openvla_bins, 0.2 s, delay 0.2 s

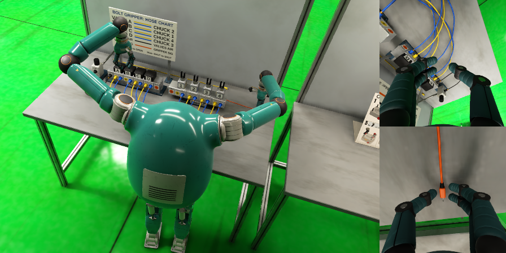R 426 -116 1902, -2 71 71, 40 -64 65, 22, tips 0 -20 146, 12 20 147, -12 19 147. L -341 -318 1612, -7 69 72, -80 40 -45, 22, tips 0 21 145, 12 -19 147, -12 -19 147. Base. Camera 1293, 8 -68 -73

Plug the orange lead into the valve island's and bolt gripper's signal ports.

128 128 128 128 128 128 45 128 128 128 128 128 128 128 128 128 128 128 128 128 128 128 46 128 128 128 128 128 128 128 128 128 128 128 128
